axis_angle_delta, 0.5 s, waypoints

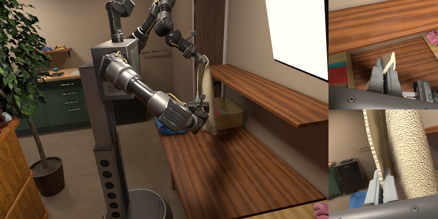R 478 -39 374, 9 99 11, 100 -9 0, 3. L 514 6 585, 78 -5 -63, -22 -96 -18, 3. Base. Camera 339 -1200 822, -5 92 -40, 100 2 -6

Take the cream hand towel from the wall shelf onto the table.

right position: 1.1 -2.6 0.4; rotation: -0.98 -0.06 0.20 8.0; gripper: 0.0
left position: 0.4 1.0 -1.3; rotation: -0.43 0.29 0.85 14.9; gripper: 0.3
base: 0.0 0.0 0.0
